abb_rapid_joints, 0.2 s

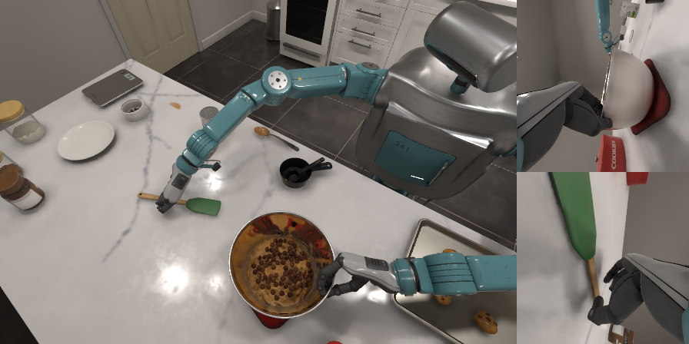R joints -64 135 51 45 95 -23 -31, 749 -557 16, 31 -63 -71, 90 45 -1, 19, tips 17 23 106, 17 71 108, 7 43 74. L joints 101 21 -81 72 95 -25 -48, 713 -31 111, 66 -29 -69, -4 91 -41, 0, tips 15 -40 124, 21 -50 125, 5 -53 125. Torso joints 197. Camera 889 -54 710, -45 -38 -81, -60 80 -3
T_ROB_R: MoveAbsJ [-63.8,135.4,51.0,45.4,94.7,-23.2,-31.2], vmax, fine, tool0;
T_ROB_R: g_MoveTo 19.1;
T_ROB_R: Set_thumb [16.8,23.1,106.3];
T_ROB_R: Set_index [16.7,71.2,107.9];
T_ROB_R: Set_middle [6.6,43.3,74.0];
T_ROB_L: MoveAbsJ [101.5,20.6,-81.1,71.6,94.8,-25.4,-47.8], vmax, fine, tool0;
T_ROB_L: g_MoveTo 0.0;
T_ROB_L: Set_thumb [15.2,-40.2,123.6];
T_ROB_L: Set_index [20.7,-50.0,125.1];
T_ROB_L: Set_middle [5.5,-53.2,124.7];
Set_torso [197.4];

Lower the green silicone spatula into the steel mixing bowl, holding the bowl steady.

T_ROB_R: MoveAbsJ [-64.4,135.4,50.8,45.3,94.4,-22.5,-30.7], vmax, fine, tool0;
T_ROB_R: Set_thumb [16.7,22.4,106.0];
T_ROB_R: Set_index [16.5,71.3,107.9];
T_ROB_R: Set_middle [6.6,43.3,74.1];
T_ROB_L: MoveAbsJ [101.4,20.5,-81.2,71.7,94.6,-25.2,-47.5], vmax, fine, tool0;
T_ROB_L: Set_thumb [28.5,-77.3,101.6];
T_ROB_L: Set_index [18.7,-27.0,112.2];
T_ROB_L: Set_middle [5.5,-38.2,115.7];
